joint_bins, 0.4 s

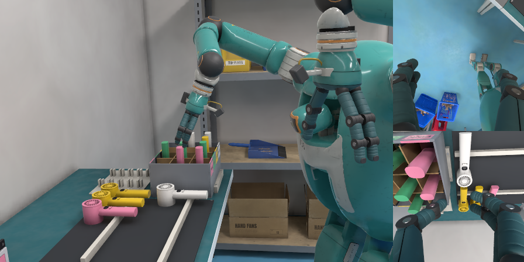R joints 121 75 -103 130 81 -77 19, 434 -237 200, 34 -20 -92, 48 88 -1, 38, tips 0 -28 145, 12 27 147, -12 27 146. L joints 91 99 -52 115 -66 104 -47, 359 357 316, 0 0 -100, 0 -100 0, 126, tips 0 75 145, 12 -74 147, -12 -74 147. Torso joints 468. Base. Camera 785 900 497, -32 -92 -23, -94 34 -5

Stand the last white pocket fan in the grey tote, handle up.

104 64 110 158 48 82 233 76 128 128 128 128 128 128 128 128 128 128 128 128 128 128 128 128 255 128 128 128 128 128 128 128 128 128 128 128 128 128
